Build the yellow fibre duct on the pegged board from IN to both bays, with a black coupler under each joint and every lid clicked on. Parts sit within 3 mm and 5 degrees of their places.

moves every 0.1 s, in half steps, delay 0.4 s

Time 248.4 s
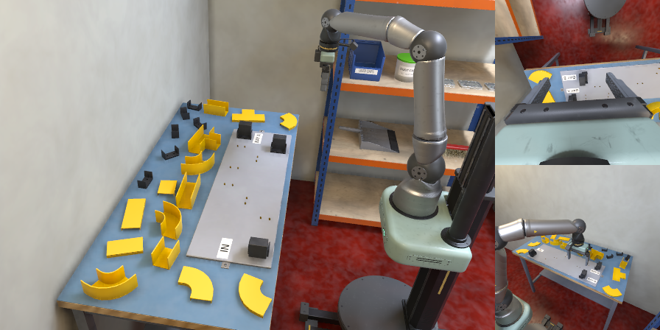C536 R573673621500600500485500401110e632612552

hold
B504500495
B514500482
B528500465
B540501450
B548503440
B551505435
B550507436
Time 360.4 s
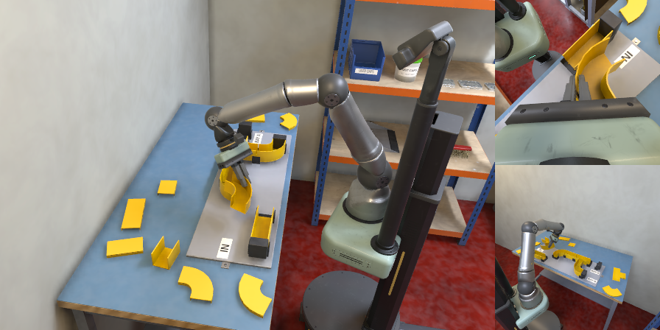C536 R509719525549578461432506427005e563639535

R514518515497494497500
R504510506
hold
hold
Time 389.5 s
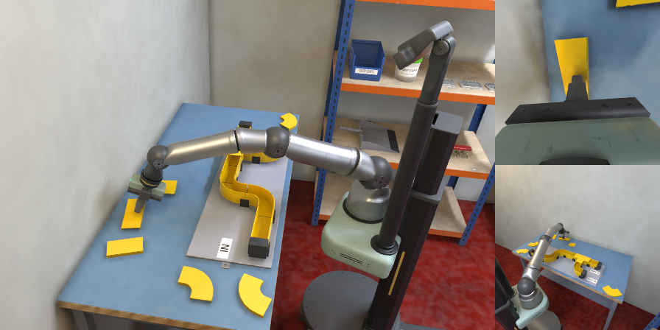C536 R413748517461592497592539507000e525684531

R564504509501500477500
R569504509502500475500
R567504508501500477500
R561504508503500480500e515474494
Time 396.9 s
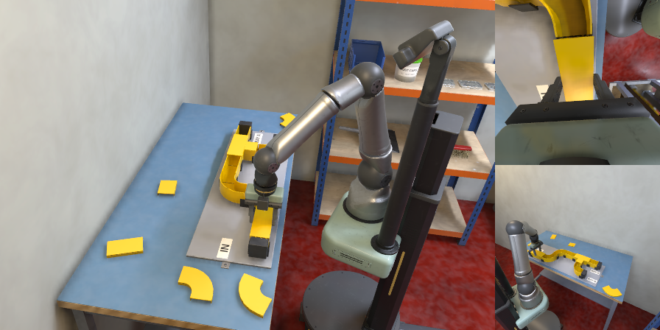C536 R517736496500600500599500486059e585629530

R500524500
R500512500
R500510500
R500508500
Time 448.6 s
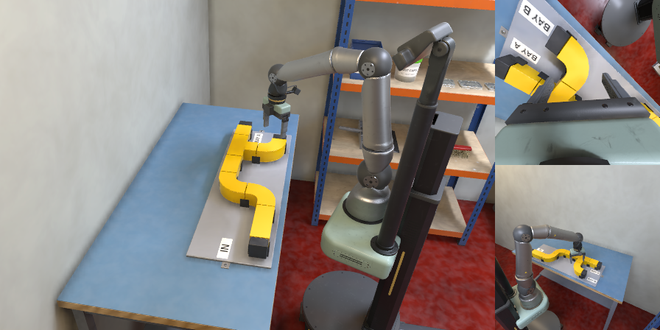C536 R529714605500600500559500420095e598626553

R500492500
hold
hold
hold
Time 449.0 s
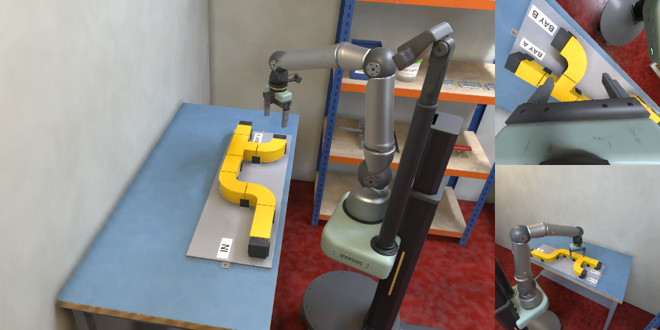C536 R530705605500600499559499420095e600626552

hold
hold
hold
hold
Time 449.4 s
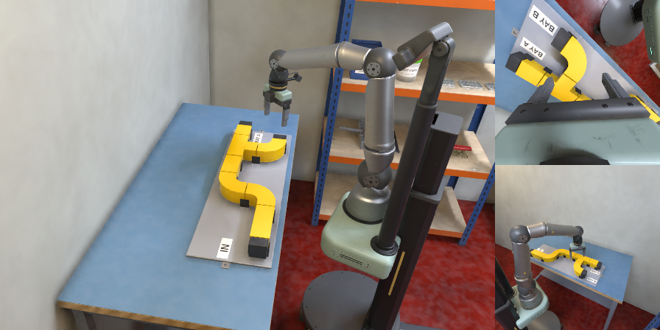C536 R529705605500600499559500420095e600626552

hold
hold
hold
hold
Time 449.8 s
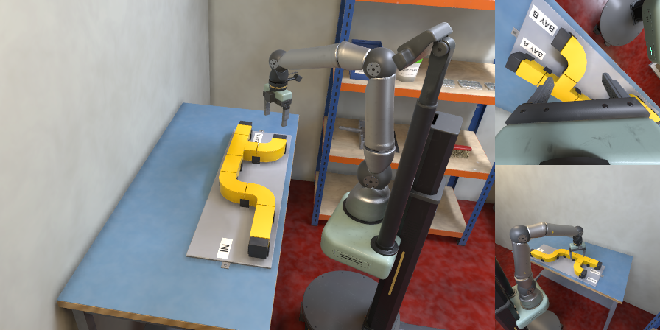C536 R529705605500600499559499420095e600626552

done
